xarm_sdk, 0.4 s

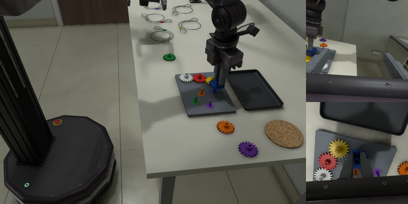R 673 -60 61, 10 5 -99, 49 -87 0, 13. L 426 139 208, 15 -99 -7, -98 -16 14, 110. Camera 506 -678 521, -5 73 -68, 100 8 1
right.set_servo_cartesian([672.8, -59.5, 60.9, 179.9, -6.4, 29.5])
right.set_gripper_position(99)
left.set_servo_cartesian([426.2, 139.0, 208.0, 115.7, -80.9, -16.6])
left.set_gripper_position(850)

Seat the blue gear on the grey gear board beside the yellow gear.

right.set_servo_cartesian([670.4, -57.9, 59.4, 179.8, -6.7, 29.6])
right.set_gripper_position(0)
left.set_servo_cartesian([426.0, 139.2, 208.1, 116.2, -80.9, -17.1])
